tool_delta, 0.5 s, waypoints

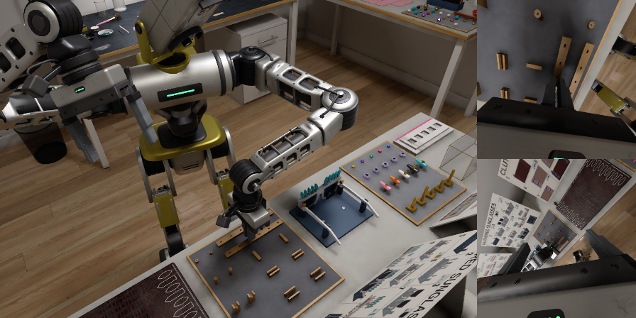R -217 366 458, 31 90 -32, -94 34 6, 110. L -10 755 558, 0 100 0, -58 0 82, 6. Base. Camera 799, -3 66 75, 100 5 0

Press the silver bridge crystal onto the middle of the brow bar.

R500500499 L479499430500500500494 B500500500
